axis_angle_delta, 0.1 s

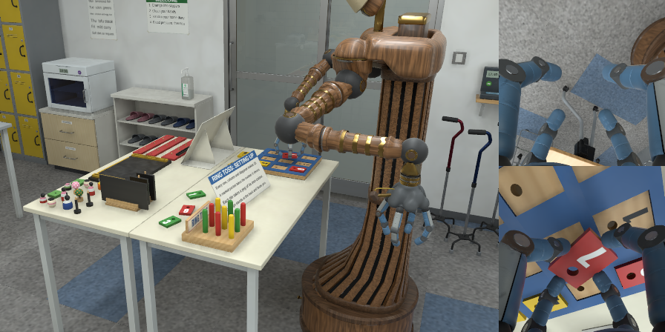R 488 -241 841, 0 0 -100, -34 94 0, 51, tips 0 -34 178, 48 0 178, 0 36 178, -49 0 178. L -225 737 996, 0 0 -100, 97 -23 0, 80, tips 0 49 179, 49 0 179, 0 -50 179, -50 0 179. Base. Camera -314 2165 1755, 37 -85 -37, -92 -40 1

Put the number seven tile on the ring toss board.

right position: 1.4 -5.9 -0.1; rotation: -0.05 -0.01 -1.00 10.0; gripper: 3.6; thumb: 0.0 0.7 -0.3; index: -1.1 0.0 -0.3; middle: 0.0 -1.2 -0.4; ring: 1.1 0.0 -0.3
left position: 0.0 0.0 0.0; gripper: 8.0; thumb: 0.0 0.0 0.1; index: 0.0 0.0 0.0; middle: 0.0 0.0 0.0; ring: 0.0 0.0 0.0
base: 0.0 0.0 0.0
